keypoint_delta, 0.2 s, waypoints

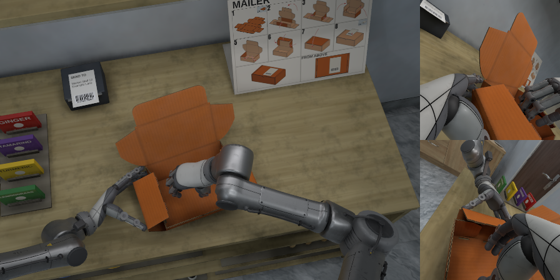R -57 1210 386, 0 100 -2, -99 0 14, 44, tips 14 21 134, 24 81 135, 7 81 135, -12 82 131. L -181 1240 369, 97 26 -1, 2 -12 -99, 104, tips 8 16 131, 29 -148 113, 4 -143 127, -15 -138 122. Base. Camera 1298, 0 91 41, 100 0 0

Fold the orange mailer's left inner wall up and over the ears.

R492488490502500487498500510t500500500i500500500m500499500 L500501500t500500501i500499499m501500501r500500500 B500500500
